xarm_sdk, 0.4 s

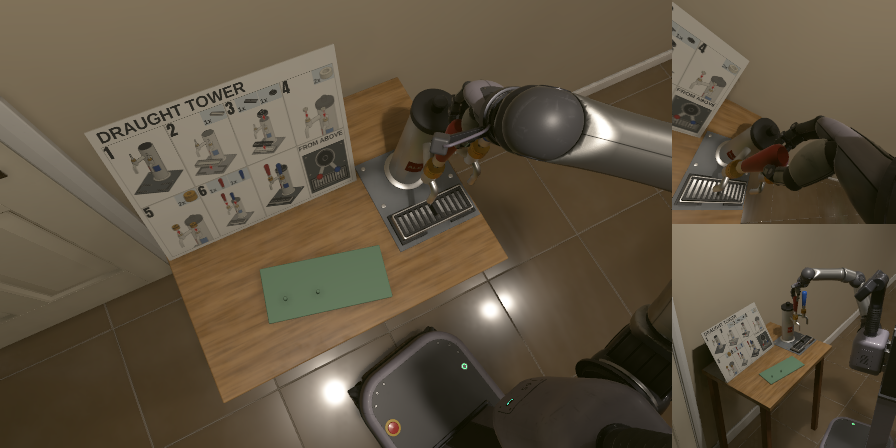R 499 -100 1142, 0 1 -100, 79 -62 -1, 25, tips 13 20 104, 20 58 105, 5 58 105, -9 36 47. Base. Camera 371 255 1668, 21 -24 -95, -60 -80 7
arm.set_servo_cartesian([499.3, -100.2, 1142.1, -179.5, -0.3, 51.9])
arm.set_gripper_position(261)
arm.move_thumb(12.6, 20.4, 104.2)
arm.move_index(20.2, 57.8, 105.1)
arm.move_middle(4.8, 57.8, 105.4)
arm.move_ring(-8.9, 35.8, 47.1)
base.move(0.0, 0.0, 0.0)

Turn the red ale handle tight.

arm.set_servo_cartesian([498.8, -99.2, 1141.5, -179.6, 0.2, 51.4])
arm.set_gripper_position(312)
arm.move_thumb(11.7, 17.7, 104.2)
arm.move_index(19.9, 61.1, 105.1)
arm.move_middle(5.2, 61.7, 105.4)
arm.move_ring(-8.9, 34.8, 48.1)
base.move(-0.1, 0.0, 0.0)
